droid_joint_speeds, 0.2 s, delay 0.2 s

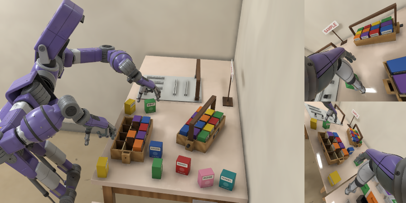R joints 142 108 -92 131 98 -75 2, 344 -356 222, 0 0 -100, 92 39 0, 92, tips 16 -6 124, 24 100 125, 7 101 126, -10 40 66. L joints 102 39 -77 110 46 -88 75, 555 108 123, 1 -1 -100, -99 -13 -1, 92, tips 15 7 125, 23 -100 126, 6 -100 126, -10 -40 66. Torso joints 432. Base. Camera 521 -1425 1064, 3 85 -53, 100 -4 0

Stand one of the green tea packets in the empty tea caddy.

[0.00, 0.00, 0.00, 0.00, 0.00, 0.00, -0.01, 0.04, 0.000, 0.000, 0.000, 0.000, 0.000, 0.000, 0.000, 0.000, 0.000, 0.000, 0.000, 0.000, -0.18, 0.17, 0.00, -0.06, -0.13, 0.15, 0.05, 0.04, 0.000, 0.000, 0.000, 0.000, 0.000, 0.000, 0.000, 0.000, 0.000, 0.000, 0.000, 0.000, 0.001, 0.000, 0.000, 0.00]
